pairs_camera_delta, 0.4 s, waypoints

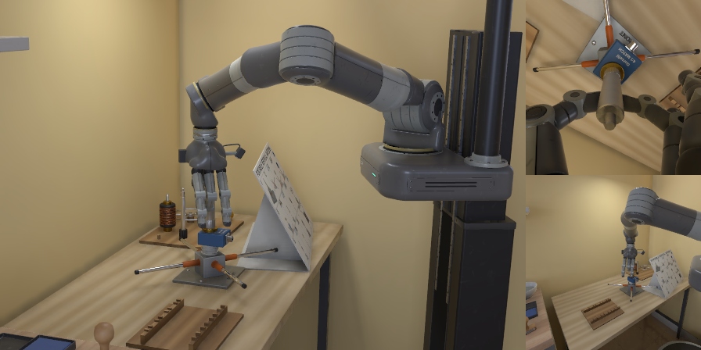R -144 84 1764, -3 97 23, 32 22 -92, 12, tips 0 -22 158, 30 95 177, 0 14 158, -30 94 176. Base. Camera 656, 2 -97 -22

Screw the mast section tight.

position x=+2 y=-1 z=+0 rotation rx=+0.1 ry=+0.6 rz=-0.5 grip=-12 thumb thumb_x=+0 thumb_y=+20 thumb_z=-10 index index_x=+0 index_y=+0 index_z=+0 middle middle_x=+0 middle_y=-22 middle_z=-12 ring ring_x=+0 ring_y=+0 ring_z=+0 | base forward=+0 left=+0 turn_left=+0.0
